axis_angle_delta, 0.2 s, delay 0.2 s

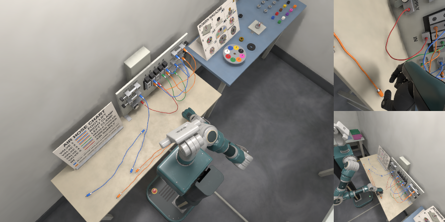R 246 -372 52, -3 -47 -88, 99 10 -9, 9, tips 18 29 106, 18 64 108, 6 43 74, -10 40 66, -21 39 59. Base. Camera -30 269 1702, 23 -31 -92, -73 -68 4

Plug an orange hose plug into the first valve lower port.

position: -0.3 -1.0 -1.6; rotation: -0.64 -0.54 -0.56 10.6; gripper: 0.9; thumb: 0.0 0.0 0.0; index: 0.0 0.0 0.0; middle: 0.0 0.0 0.0; ring: 0.0 0.0 0.0; little: 0.0 0.0 0.0
base: 0.0 0.0 0.0
